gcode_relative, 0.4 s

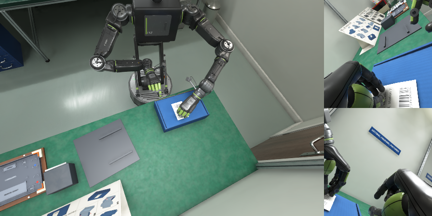R 516 -38 951, 83 17 -53, 54 2 84, 7, tips 15 31 124, 16 62 125, 6 43 74, -10 40 66, -21 39 60. L 620 80 897, 17 -22 -96, -57 77 -27, 2, tips 12 -40 124, 21 -56 126, 4 -57 126, -13 -57 122, -28 -59 109. Base. Camera 915 -172 1740, -37 16 -92, 16 98 10

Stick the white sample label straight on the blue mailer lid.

T1 G91 G1 X0.0 Y0.0 Z0.0 A0.0 B0.0 C0.0 S6.5
T2 G91 G1 X-21.7 Y-4.0 Z-0.5 A0.0 B0.0 C0.0 S12.2
T2 M100 (thumb) 1.9 2.3 -0.1
